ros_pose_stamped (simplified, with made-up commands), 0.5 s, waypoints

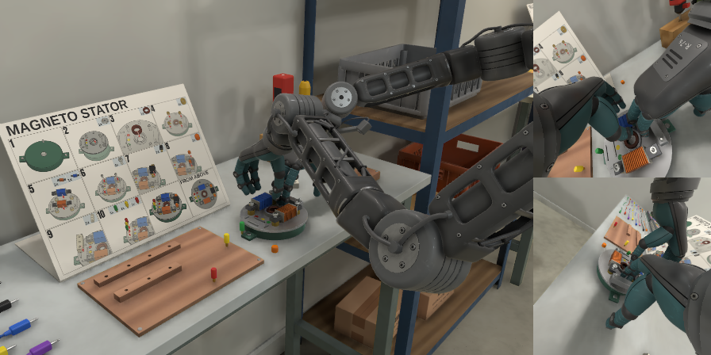R 607 63 37, 2 5 -100, 20 98 5, 85, tips 15 -4 125, 24 97 125, 6 95 125, -10 40 66. L 644 136 66, 0 -9 -100, -100 5 0, 41, tips 15 -19 124, 21 -75 125, 4 -74 125, -12 -75 121. Base. Camera 19 872 529, 59 -70 -41, -76 -65 1
right_pose: {position: {x: 0.6075, y: 0.0632, z: 0.0365}, orientation: {x: 0.101, y: 0.994, z: 0.026, w: 0.009}}
right_gripper: {position: 0.0851}
right_thumb: {thumb_x: 0.0152, thumb_y: -0.0037, thumb_z: 0.1246}
right_index: {index_x: 0.0241, index_y: 0.0974, index_z: 0.1253}
right_middle: {middle_x: 0.0064, middle_y: 0.0954, middle_z: 0.1251}
right_ring: {ring_x: -0.0100, ring_y: 0.0403, ring_z: 0.0656}
left_pose: {position: {x: 0.6444, y: 0.1356, z: 0.0661}, orientation: {x: 0.690, y: -0.722, z: 0.032, w: 0.032}}
left_gripper: {position: 0.0407}
left_thumb: {thumb_x: 0.0149, thumb_y: -0.0187, thumb_z: 0.1239}
left_index: {index_x: 0.0210, index_y: -0.0747, index_z: 0.1254}
left_middle: {middle_x: 0.0039, middle_y: -0.0741, middle_z: 0.1251}
left_ring: {ring_x: -0.0122, ring_y: -0.0746, ring_z: 0.1213}
base: {forward: 0.0000, left: 0.0000, turn_left: 0.000}

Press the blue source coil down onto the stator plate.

right_pose: {position: {x: 0.6035, y: 0.0630, z: 0.0327}, orientation: {x: 0.103, y: 0.995, z: 0.001, w: 0.000}}
right_gripper: {position: 0.0904}
right_thumb: {thumb_x: 0.0152, thumb_y: -0.0040, thumb_z: 0.1244}
right_middle: {middle_x: 0.0044, middle_y: 0.1054, middle_z: 0.1271}
right_ring: {ring_x: -0.0100, ring_y: 0.0403, ring_z: 0.0659}
left_pose: {position: {x: 0.6446, y: 0.1673, z: 0.0948}, orientation: {x: 0.690, y: -0.723, z: 0.031, w: 0.032}}
left_thumb: {thumb_x: 0.0148, thumb_y: -0.0181, thumb_z: 0.1242}
left_index: {index_x: 0.0209, index_y: -0.0753, index_z: 0.1250}
left_ring: {ring_x: -0.0121, ring_y: -0.0746, ring_z: 0.1213}
